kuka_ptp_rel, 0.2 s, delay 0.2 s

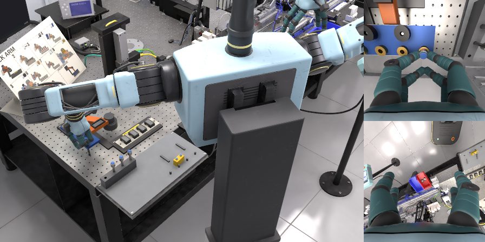R joints 36 120 -11 130 -53 95 120, 287 -349 496, 0 0 -100, 0 100 0, 112, tips 19 -66 131, 19 66 131, -19 66 131, -19 -66 131. L joints 55 81 -92 100 -104 53 -126, 377 429 116, 5 0 -100, -86 -50 -4, 8, tips 18 11 129, 19 -13 131, -19 -4 128, -19 6 128. Torso joints 922. Base. Camera -758 396 1180, 71 -22 -67, -30 -95 0

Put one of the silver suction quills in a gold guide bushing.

R: PTP_REL {A1 0.18, A2 0.02, A3 -0.24, A4 0.03, A5 -0.05, A6 -0.03, A7 -0.08}
L: PTP_REL {A1 0.08, A2 0.18, A3 0.13, A4 0.37, A5 -0.07, A6 0.25, A7 0.17}
L: GRIP(0.0)
